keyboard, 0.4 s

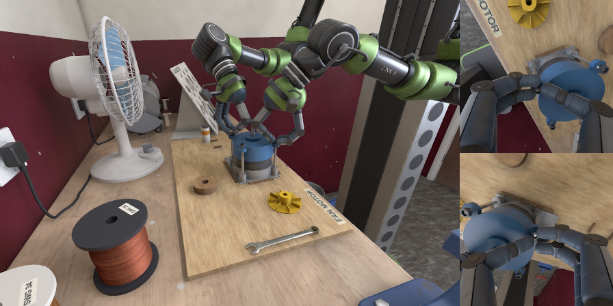R 1 211 553, 3 100 -4, -66 4 75, 1, tips 0 -11 129, 12 9 131, -12 5 131. L 108 214 483, -9 100 2, -99 -9 13, 3, tips 0 14 129, 12 -3 130, -12 -8 131. Base. Camera 322, -2 44 90, 100 3 0

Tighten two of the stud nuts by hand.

R> d2 s4 e38 x1 thumb 0 6 -3 index 0 -1 -2 middle 0 -2 -2 L> a3 w2 e38 x3 thumb 0 -4 -3 index 0 3 -1 middle 0 -1 -2
